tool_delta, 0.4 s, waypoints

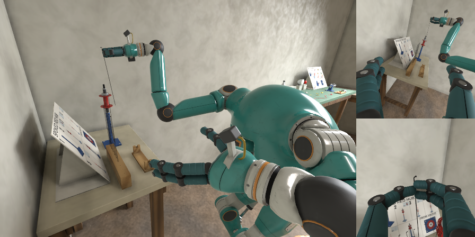R -325 23 801, -95 10 -28, -28 2 96, 0, tips 0 -8 129, 12 4 130, -12 5 130. L 17 196 320, -68 11 72, 70 -21 69, 126, tips 0 75 145, 12 -74 147, -12 -74 147. Base. Camera 525, 1 37 93, 100 -2 0

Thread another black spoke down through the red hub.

R541564514513497500500t500502499i500499500m500499499 B500500500
